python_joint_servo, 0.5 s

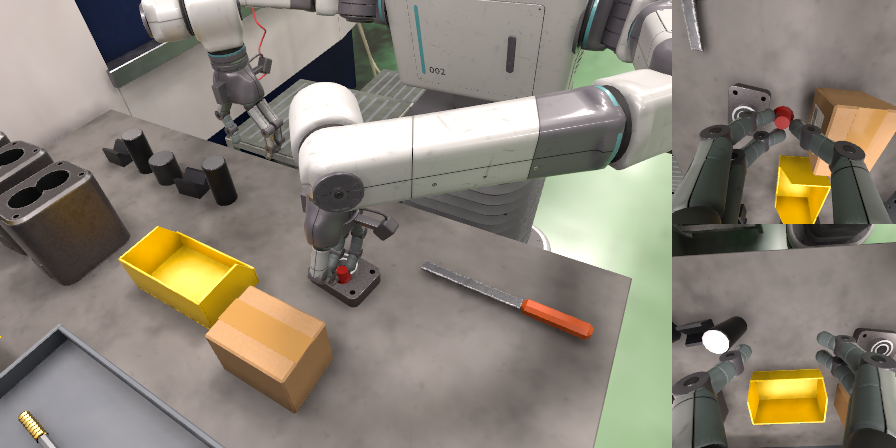R joints 124 68 -95 113 -80 98 135, 499 -278 173, 0 0 -100, 0 100 0, 72, tips 0 -45 145, 12 44 146, -12 44 146. L joints 117 17 -97 68 -78 86 53, 655 0 133, 0 -7 -100, 100 4 0, 9, tips 0 14 145, 12 -18 146, -12 -5 145. Torso joints 120. Camera 963 257 612, -56 -45 -70, -54 84 -11
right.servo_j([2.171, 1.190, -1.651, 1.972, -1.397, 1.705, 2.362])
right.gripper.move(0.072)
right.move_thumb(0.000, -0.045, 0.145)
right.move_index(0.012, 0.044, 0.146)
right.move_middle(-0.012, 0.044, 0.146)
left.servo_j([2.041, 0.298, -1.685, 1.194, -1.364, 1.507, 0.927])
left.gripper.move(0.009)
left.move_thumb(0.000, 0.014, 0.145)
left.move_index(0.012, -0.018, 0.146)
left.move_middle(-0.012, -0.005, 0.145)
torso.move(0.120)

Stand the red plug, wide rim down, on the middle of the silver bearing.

right.servo_j([2.171, 1.189, -1.651, 1.971, -1.397, 1.705, 2.363])
right.move_index(0.012, 0.043, 0.146)
left.servo_j([2.001, 0.267, -1.701, 1.390, -1.411, 1.430, 1.140])
left.gripper.move(0.000)
left.move_thumb(0.000, 0.011, 0.144)
left.move_index(0.012, -0.014, 0.145)
